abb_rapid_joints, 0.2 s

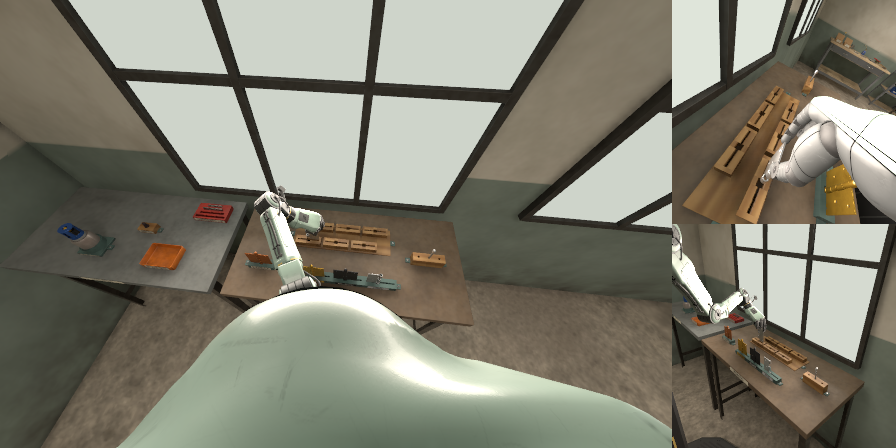R joints -13 25 73 -39 -106 116, 644 -16 981, 20 -6 -98, -31 -95 0, 22, tips 19 28 149, 20 85 150, 8 52 77, -13 50 69. Torso joints 826. Base. Camera 101 -13 1795, 55 -11 -83, -19 -98 0
MoveAbsJ [-12.7,25.3,73.1,-38.6,-105.8,116.1], vmax, fine, tool0;
g_MoveTo 21.9;
Set_thumb [19.2,27.7,148.8];
Set_index [19.6,84.9,149.6];
Set_middle [8.2,52.5,77.3];
Set_ring [-13.4,49.6,69.3];
Set_torso [826.4];
Set_base [0.0,0.0,0.0];

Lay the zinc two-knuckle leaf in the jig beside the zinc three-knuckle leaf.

MoveAbsJ [-12.4,24.9,76.5,-39.3,-108.2,113.9], vmax, fine, tool0;
g_MoveTo 7.1;
Set_thumb [19.6,35.0,147.6];
Set_index [20.8,78.5,148.2];
Set_middle [8.2,52.9,76.8];
Set_ring [-13.4,51.0,67.8];
Set_base [-0.2,0.0,0.0];
